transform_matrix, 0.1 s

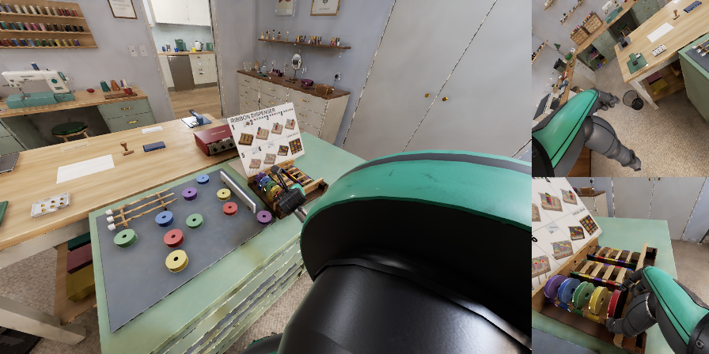R 372 -498 61, 60 -11 -79, -17 -98 0, 34, tips 15 13 124, 15 78 126, 6 45 63, -10 42 56, -22 42 51. L 396 451 455, 0 0 -100, -100 0 0, 96, tips 15 12 123, 21 -106 124, 4 -106 125, -13 -107 122, -28 -104 102. Base. Head -48 37. Camera 102 -64 562, 50 -59 -63, -74 -67 4
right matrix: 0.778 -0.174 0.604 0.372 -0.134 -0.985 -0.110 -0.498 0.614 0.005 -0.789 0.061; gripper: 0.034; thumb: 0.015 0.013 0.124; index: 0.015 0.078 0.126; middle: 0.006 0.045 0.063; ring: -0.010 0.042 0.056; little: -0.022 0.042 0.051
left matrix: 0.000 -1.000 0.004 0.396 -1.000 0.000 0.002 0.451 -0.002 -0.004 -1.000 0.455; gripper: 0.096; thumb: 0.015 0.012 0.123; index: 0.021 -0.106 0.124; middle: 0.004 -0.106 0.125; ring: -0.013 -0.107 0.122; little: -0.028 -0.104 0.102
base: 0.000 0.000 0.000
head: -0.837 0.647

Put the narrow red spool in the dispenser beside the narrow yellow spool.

right matrix: 0.778 -0.174 0.604 0.372 -0.134 -0.985 -0.111 -0.498 0.614 0.005 -0.789 0.061; gripper: 0.035; thumb: 0.015 0.011 0.124; index: 0.015 0.080 0.125; middle: 0.006 0.044 0.063; little: -0.021 0.041 0.051
left matrix: -0.002 -1.000 0.004 0.396 -1.000 0.002 0.001 0.451 -0.001 -0.004 -1.000 0.455
